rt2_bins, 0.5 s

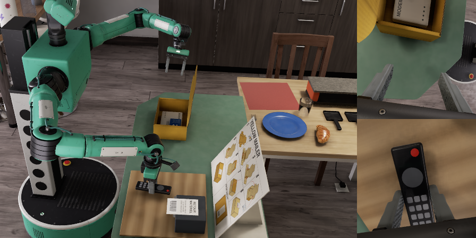R 562 -488 51, 1 1 -100, -9 -100 -1, 39. L 565 214 183, -11 -41 -91, -99 -1 12, 70. Base. Camera 731 -1631 1208, -6 81 -58, 99 10 4

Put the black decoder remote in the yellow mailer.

0 130 163 182 127 128 188 178 128 128 128 128 128 128 93 128 128 128
